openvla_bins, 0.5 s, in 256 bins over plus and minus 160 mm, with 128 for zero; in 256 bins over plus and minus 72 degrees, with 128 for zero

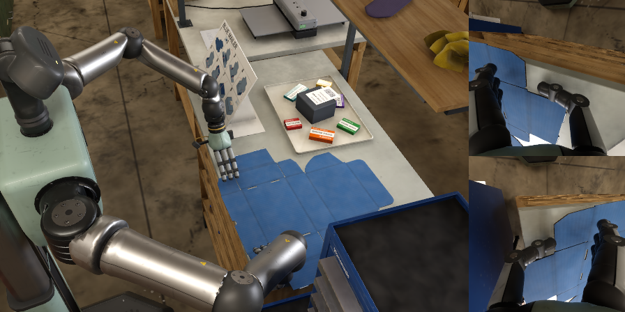R 113 349 1362, -11 42 90, -32 -87 37, 61, tips 0 6 134, 23 84 142, 0 84 142, -23 84 142. L -40 40 1663, 13 89 44, -33 -38 86, 61, tips 0 -6 134, 23 -84 142, 0 -84 142, -23 -84 142. Base. Camera 1225, -1 -70 -72

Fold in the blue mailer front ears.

119 118 137 128 128 128 126 128 127 130 128 128 128 128 128 128 128 128 128 131 126 128 128 128 128 126 128 129 129 128 128 128 128 128 128 128 128 128 128 128 128
